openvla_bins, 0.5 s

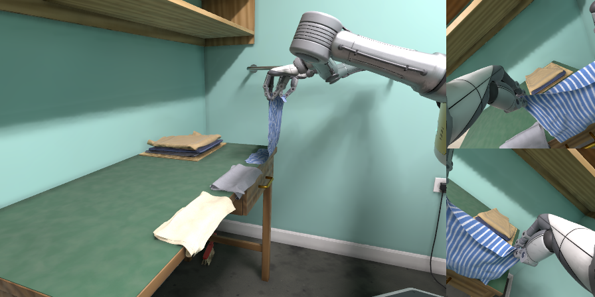R 271 -240 1361, -31 88 35, -89 -40 23, 0, tips 17 40 133, 25 51 135, 5 52 136, -12 52 132. L 188 -205 1158, -31 88 37, 86 42 -28, 0, tips 18 -45 135, 26 -56 136, 7 -51 135, -11 -51 131. Base. Camera 1171, -1 -97 -25

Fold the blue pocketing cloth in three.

133 132 128 127 128 127 0 128 128 128 128 128 128 128 128 128 128 128 128 133 132 128 128 128 128 0 128 128 128 128 128 128 128 128 128 128 128 128 128 128 128
